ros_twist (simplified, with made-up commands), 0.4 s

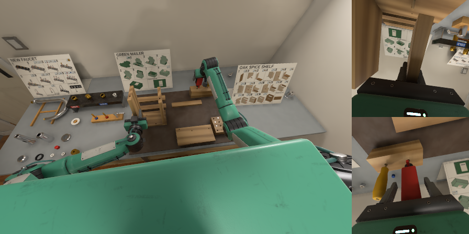R 780 -284 179, 49 -1 -87, 2 100 0, 75. L 538 153 193, 98 0 -21, 1 100 1, 18. Base. Head -9 58. Camera 124 -9 762, 52 -8 -85, -15 -99 0

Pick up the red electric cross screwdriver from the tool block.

right_twist: {linear: {x: 0.016, y: 0.001, z: -0.026}, angular: {x: 0.00, y: -0.01, z: 0.02}}
right_gripper: {position: 0.039}
left_twist: {linear: {x: 0.013, y: -0.037, z: -0.065}, angular: {x: -0.01, y: 0.04, z: -0.02}}
left_gripper: {position: 0.000}
cmd_vel: {linear: {x: 0.000, y: 0.000}, angular: {z: 0.000}}
head: {pan: 0.00, tilt: 0.00}
